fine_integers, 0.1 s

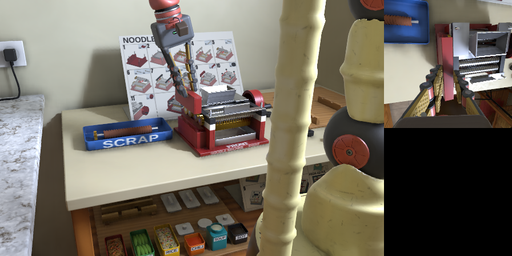R 503 149 176, 1 -25 -97, 9 -96 25, 21. Camera -359 430 432, 87 -30 -38, -32 -95 0
50343,14872,17615,28821,1255,-39,2106

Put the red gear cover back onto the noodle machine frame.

51673,13500,17028,28747,1248,17,1554
